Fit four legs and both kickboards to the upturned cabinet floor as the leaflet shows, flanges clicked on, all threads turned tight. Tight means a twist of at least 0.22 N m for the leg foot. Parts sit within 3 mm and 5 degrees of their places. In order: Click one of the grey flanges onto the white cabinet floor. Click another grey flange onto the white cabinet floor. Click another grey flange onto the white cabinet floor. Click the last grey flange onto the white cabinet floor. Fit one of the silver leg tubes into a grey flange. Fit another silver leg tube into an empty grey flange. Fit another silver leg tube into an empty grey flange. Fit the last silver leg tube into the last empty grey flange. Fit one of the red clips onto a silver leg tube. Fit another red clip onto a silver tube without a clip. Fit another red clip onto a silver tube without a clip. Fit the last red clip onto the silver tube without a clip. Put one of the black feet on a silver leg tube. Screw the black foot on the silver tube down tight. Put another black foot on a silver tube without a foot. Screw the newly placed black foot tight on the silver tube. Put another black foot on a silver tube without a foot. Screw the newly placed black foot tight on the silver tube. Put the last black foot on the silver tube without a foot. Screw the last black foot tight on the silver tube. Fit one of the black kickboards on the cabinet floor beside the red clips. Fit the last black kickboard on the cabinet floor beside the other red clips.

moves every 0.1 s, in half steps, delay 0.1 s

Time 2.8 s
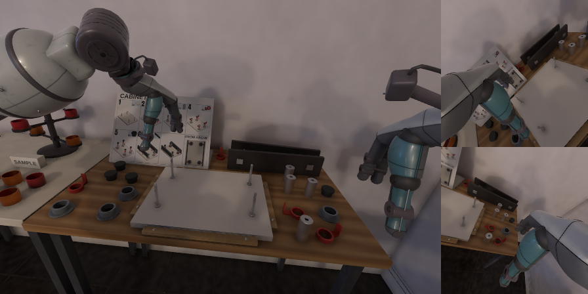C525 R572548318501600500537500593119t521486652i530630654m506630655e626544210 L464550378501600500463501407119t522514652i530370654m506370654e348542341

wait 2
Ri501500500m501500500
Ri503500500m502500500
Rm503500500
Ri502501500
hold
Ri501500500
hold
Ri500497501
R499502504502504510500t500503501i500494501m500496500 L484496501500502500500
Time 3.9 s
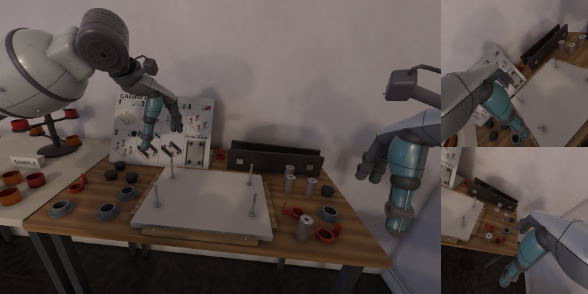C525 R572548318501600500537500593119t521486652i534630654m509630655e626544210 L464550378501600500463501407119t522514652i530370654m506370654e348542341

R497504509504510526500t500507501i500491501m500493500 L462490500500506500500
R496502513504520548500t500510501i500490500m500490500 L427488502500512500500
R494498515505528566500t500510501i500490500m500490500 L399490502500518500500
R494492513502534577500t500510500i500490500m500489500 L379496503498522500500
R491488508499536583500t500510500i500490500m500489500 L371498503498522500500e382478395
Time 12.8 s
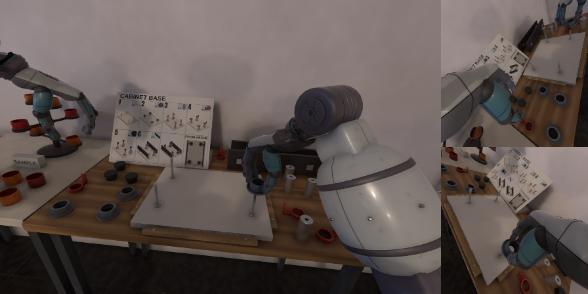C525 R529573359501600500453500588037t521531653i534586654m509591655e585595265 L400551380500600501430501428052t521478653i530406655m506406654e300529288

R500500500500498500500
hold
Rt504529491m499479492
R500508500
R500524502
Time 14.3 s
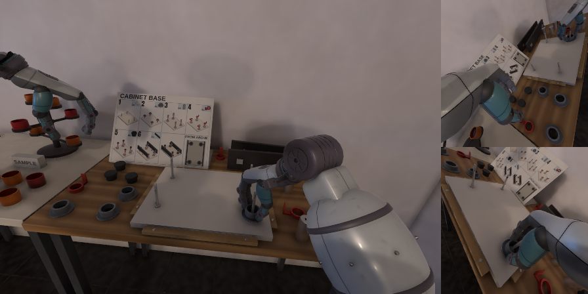C525 R529596360500600501452499588037t522530653i533585654m509590655e583607254 L400551379500600501430501428052t521478653i530406655m506406654e300529288

R500530500t502527492i498487497m500481493
R500530500t503532490m500482494
hold
Ri499487497
hold
R500528500
R498514502
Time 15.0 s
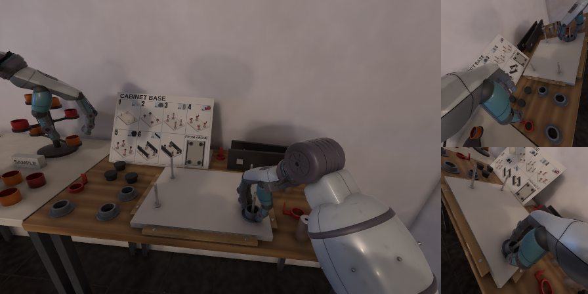C525 R529596360499600503452497588037t522530653i534585654m509590655e583608252 L399551379500600501430501428052t521478653i530406655m506406654e300529288

R498502502t502524494i499490498m500486496
R498500502t501508498i500497499m500495498
Rt500500499i500501500m500501500
Rt499500500
Rt499500500i500502500m500502500
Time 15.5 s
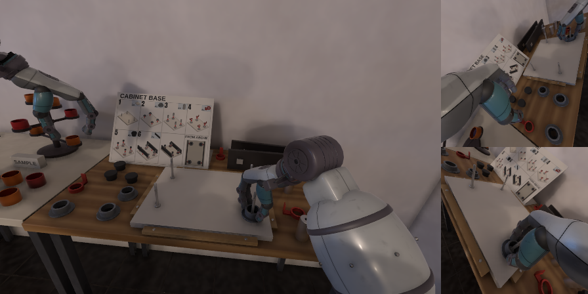C525 R529596360500600501452499588039t522528653i534585654m509590655e583607253 L400551380500600501430501428052t521478653i530406655m506406654e300529288

Rt500501500m500502500
Rt501498500i500503500m500504500
Rt501497500i500503500m500502500
Ri500502500
Rt500498500
Ri500501501m500499500
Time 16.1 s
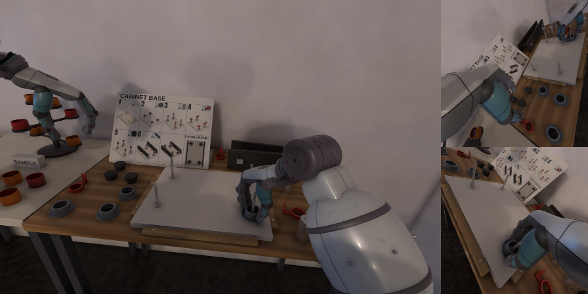C525 R529596360500600500452500588047t522525653i534590654m509594655e583607254 L400551380500600501430501428052t521478653i530406655m506406654e300529288

hold
Rt499500500i500501500m500499499
Ri500501500m500499499
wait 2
Lt500501500i500498500
Lt500508501i501490502m500494501
Lt500521502i502477502m501483502
Lt500529499i503475500m502472501
Lt500526497i503478497m503472499
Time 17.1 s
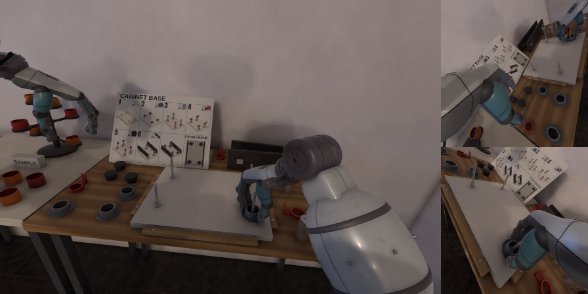C525 R529596360500600500452500588047t521524653i534591654m509592654e583607254 L400551380500600501430501428082t521493655i531388657m506393656e300529288

Li502487497
hold
hold
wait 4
R511478502 L494516489498508500500t500494502i500504501m500501500
R527454502 L488534476498518500500t500491502i500507501m500504500
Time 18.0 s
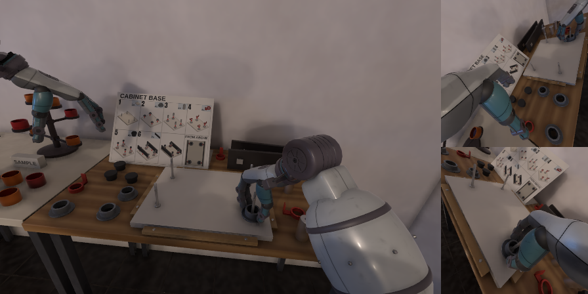C525 R529596360500600500452500588047t521524653i534591654m509592654e583607254 L400551380500600501430501428119t521514652i534371654m509370655e300529288

R552430506500498500500e519464519 L481560460500528500500t500489501i500510501m500507500
R574422506500494500500 L478576453500532500500t500489500i500510500m500510500
R593418509500494500500 L478592449500536498500t500490500i500510500m500511500e481480442
R603420510500494500500t500498500i500502500m500502500 L478600449498538498500t500491500i500510500m500511500
R605424511500494500500i500503500 L478596453500534498500t500490500i500510500m500510500
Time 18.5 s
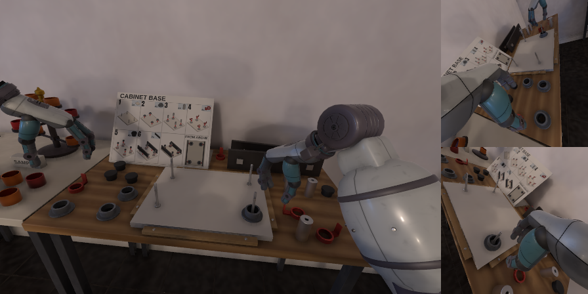C525 R545578362500600501449499586047t521524653i534592654m509592654e589597258 L395569369500600501414500449091t521497654i533387655m509383655e296524276

R607426511500494500500t500498500 L479588459498530500500t500490500i500510500m500510500
R611430512500494500500 L485568470498522500500t500490500i500510500m500511500
R611432512498492500500 L491550479498514500500t500491500i500511500m500511500
R611436512500492500500 L496528490t500492500i500505500m500511500
R605442511500494498500e531428505 L499510496500502500500t500499500i500504500m500505500
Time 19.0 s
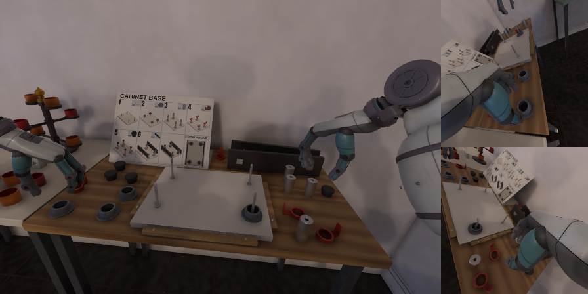C525 R573560365499600500444500583052t521522653i534594654m509594654e597582260 L391587361500600500405500468059t521482654i533404655m509401655e294521269

R588456508500496498500e535430492 Lt500498500m500503500
R570470507500496498500e527446492 Lt500498499i500503499m500502499
R539486504 Lt501489498i500506499m500506498
R514496502 Lt500499500i500499500m500501500
L498500502
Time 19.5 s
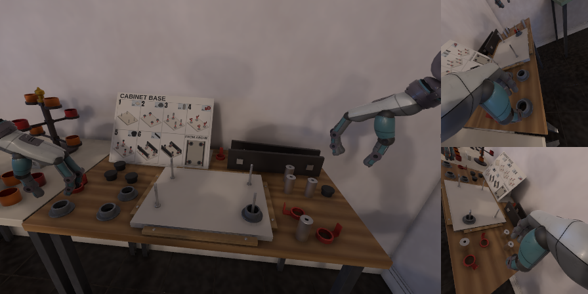C525 R591552366500600500441500581052t521522653i534594654m509594654e604567260 L391588361500600500405500468045t522474652i533409654m509408653e294521269

hold
R500500500 Li500499500
L500506500m500499500
L500520502500502498500
L500534502
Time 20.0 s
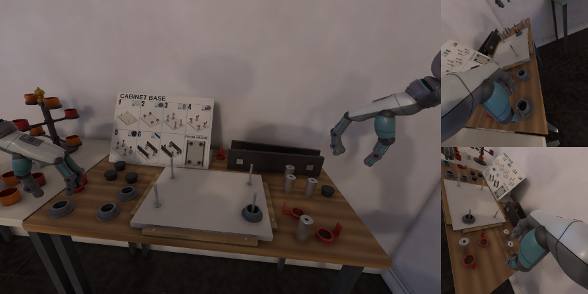C525 R591551366500600500441500581052t521522653i534594654m509594654e604567260 L391588361500600500405500468052t521478653i533406655m509406654e294521269

L498542502
L500542500
L500538500
L500532500t500499500
L500524500t500494500i500502500m500502500
